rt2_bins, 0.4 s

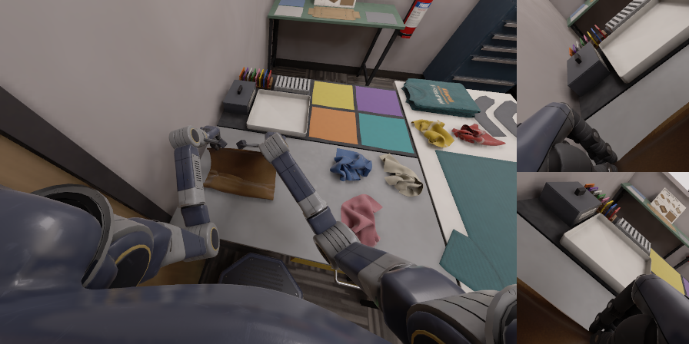R 559 67 883, 13 2 -99, 99 9 13, 0, tips 15 42 125, 21 52 126, 4 49 125, -13 47 122, -27 49 109. L 553 291 873, 13 0 -99, -99 0 -13, 0, tips 15 -37 125, 21 -50 126, 7 -49 125, -13 -47 122, -27 -49 109. Base. Head 12 58. Camera 101 15 1462, 52 11 -85, 21 -98 0

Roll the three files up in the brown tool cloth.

0 94 127 146 128 131 128 255 128 128 128 128 128 128 128 128 128 128 128 128 128 128 128 99 128 143 129 132 128 255 128 128 128 128 128 128 128 128 128 128 128 128 128 128 128 128 128 128 128 128
